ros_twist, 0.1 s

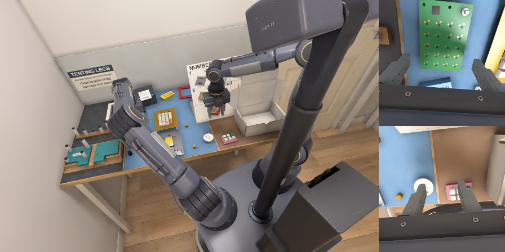R 379 -60 974, 0 0 -100, -27 -96 0, 50. L 614 281 907, 0 0 -100, -28 -96 0, 100. Base. Camera -192 301 1590, 66 -25 -71, -45 -89 -10

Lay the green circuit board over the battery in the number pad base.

right_twist: {linear: {x: 0.000, y: 0.000, z: 0.000}, angular: {x: 0.00, y: 0.00, z: 0.00}}
right_gripper: {position: 0.050}
left_twist: {linear: {x: -0.003, y: -0.006, z: -0.109}, angular: {x: 0.00, y: 0.00, z: 0.00}}
left_gripper: {position: 0.100}
cmd_vel: {linear: {x: 0.000, y: 0.000}, angular: {z: 0.00}}
